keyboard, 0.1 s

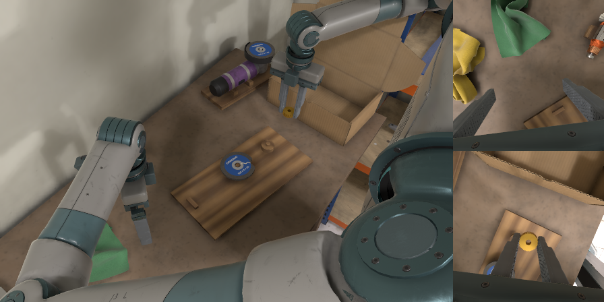R 195 784 804, 1 100 0, 86 -1 -51, 33. L -177 792 468, 0 100 0, -25 0 97, 128. Base. Camera 1730, 2 77 64, 100 -2 0

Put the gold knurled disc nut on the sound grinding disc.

R> a4 w27 q4 x32
